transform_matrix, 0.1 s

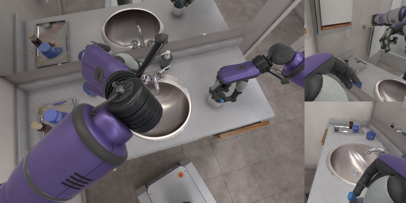R 589 -438 107, -35 29 -89, 65 76 -1, 4, tips 29 61 195, 31 104 198, 11 79 109, -18 75 98, -39 73 89. L 872 -15 439, 41 -49 -77, -77 -64 0, 107, tips 26 -16 218, 42 -148 219, 11 -149 219, -17 -70 116, -37 -68 104. Camera 523 83 963, 27 -20 -94, -50 -86 4
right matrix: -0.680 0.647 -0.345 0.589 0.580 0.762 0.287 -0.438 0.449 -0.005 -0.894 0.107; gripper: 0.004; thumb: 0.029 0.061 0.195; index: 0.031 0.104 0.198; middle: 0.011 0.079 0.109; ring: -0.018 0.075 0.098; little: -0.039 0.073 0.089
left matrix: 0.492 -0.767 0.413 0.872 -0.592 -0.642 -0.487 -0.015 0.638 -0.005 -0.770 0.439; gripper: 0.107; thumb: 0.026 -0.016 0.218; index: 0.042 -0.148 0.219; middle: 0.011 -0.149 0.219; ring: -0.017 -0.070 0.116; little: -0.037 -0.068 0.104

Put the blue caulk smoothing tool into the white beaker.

right matrix: -0.683 0.647 -0.339 0.589 0.580 0.763 0.286 -0.437 0.443 -0.002 -0.896 0.105; gripper: 0.000; thumb: 0.030 0.065 0.194; index: 0.032 0.100 0.197; ring: -0.018 0.076 0.097; little: -0.038 0.073 0.089
left matrix: 0.492 -0.766 0.413 0.872 -0.592 -0.642 -0.487 -0.015 0.639 -0.005 -0.770 0.439; index: 0.042 -0.149 0.219; ring: -0.017 -0.070 0.115
